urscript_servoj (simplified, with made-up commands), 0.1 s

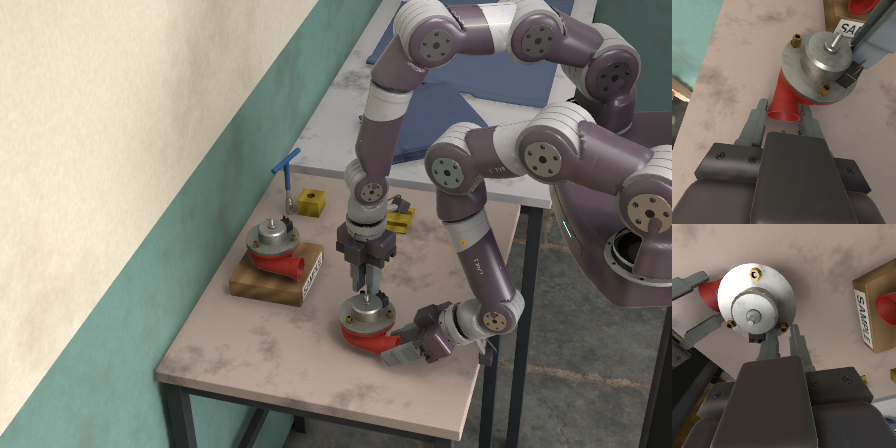R joints -12 59 14 93 0 13 -42, 453 -103 82, 1 0 -100, 81 -59 1, 19. L joints -34 79 25 101 10 -77 5, 408 2 27, 74 -29 -61, -37 -93 0, 46. Torso joints 841. Base. Camera 506 1338 1269, 0 -81 -59, -100 2 -3
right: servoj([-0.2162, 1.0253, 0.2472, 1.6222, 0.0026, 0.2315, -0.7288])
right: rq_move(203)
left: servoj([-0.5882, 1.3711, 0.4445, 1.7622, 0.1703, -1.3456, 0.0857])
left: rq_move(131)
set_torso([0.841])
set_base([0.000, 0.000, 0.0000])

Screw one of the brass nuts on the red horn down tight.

right: servoj([-0.2094, 1.0302, 0.2482, 1.5969, 0.0181, 0.2567, -1.1848])
right: rq_move(190)
left: servoj([-0.5901, 1.3717, 0.4428, 1.7610, 0.1776, -1.3374, 0.0911])
left: rq_move(152)
set_base([0.000, 0.000, 0.0002])
